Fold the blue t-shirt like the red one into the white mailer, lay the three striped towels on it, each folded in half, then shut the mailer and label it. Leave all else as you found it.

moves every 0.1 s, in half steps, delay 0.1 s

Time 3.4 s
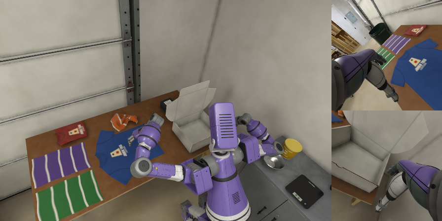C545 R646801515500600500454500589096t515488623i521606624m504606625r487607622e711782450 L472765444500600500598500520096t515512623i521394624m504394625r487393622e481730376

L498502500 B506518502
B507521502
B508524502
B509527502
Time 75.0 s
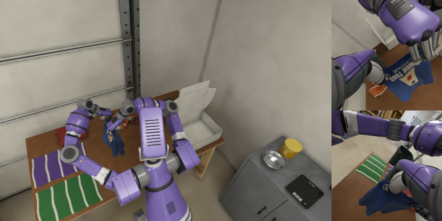C545 R436753444500600500414500450002t516542623i522559626m505559626r487554622e521729484 L420753469500600500413500450002t515457621i516440625m504441625r487445622e390733393

hold
hold
B500498500
B499495500
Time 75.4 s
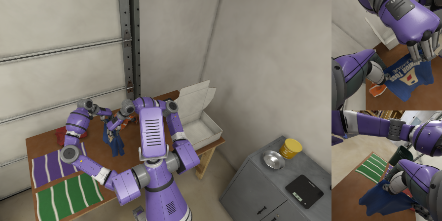C545 R436753444500600500414500450002t516542623i522559626m505559626r487554622e521729484 L420753469500600500413500450002t515457621i516440625m504441625r487445622e390733394

B498492500
B497489500
B497486500
L500500500 B497483500
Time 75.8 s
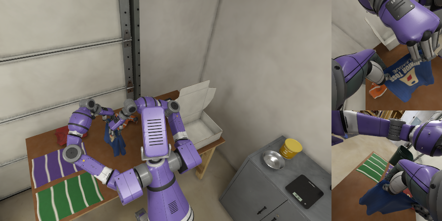C545 R441753445500600500414500450002t516542623i522559626m505559626r487554622e525729486 L424753470500600500413500450002t515457621i516440625m504441625r487445622e394733395

B496480500
B495477500
B495475500
B495473499
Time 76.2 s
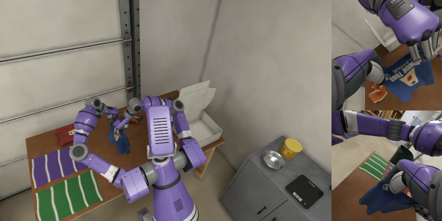C545 R450753449500600500414500450002t516542623i522559626m505559626r487554622e534729489 L433753473500600500413500450002t515457621i516440625m504441625r487445622e403733398

B494470499
B493468500
B493466500
B493464500
